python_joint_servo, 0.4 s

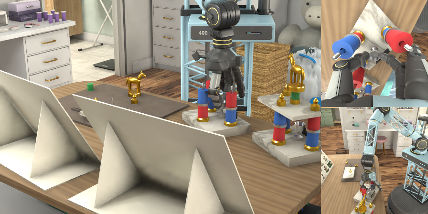R joints 36 49 51 109 -52 48 -112, 689 19 88, 0 1 -100, -91 42 0, 26, tips 0 -26 175, 30 102 174, 0 23 177, -30 97 176. Torso joints 505. Camera 2351 1 659, -94 -10 -34, -10 99 -2
arm.servo_j([0.633, 0.863, 0.897, 1.899, -0.900, 0.846, -1.962])
arm.gripper.move(0.026)
arm.move_thumb(0.000, -0.026, 0.175)
arm.move_index(0.030, 0.102, 0.174)
arm.move_middle(0.000, 0.023, 0.177)
arm.move_ring(-0.030, 0.097, 0.176)
torso.move(0.505)

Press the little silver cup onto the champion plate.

arm.servo_j([0.620, 0.882, 0.876, 1.897, -0.918, 0.828, -1.952])
arm.gripper.move(0.010)
arm.move_thumb(0.000, 0.010, 0.157)
arm.move_index(0.030, 0.108, 0.170)
arm.move_middle(0.000, -0.029, 0.146)
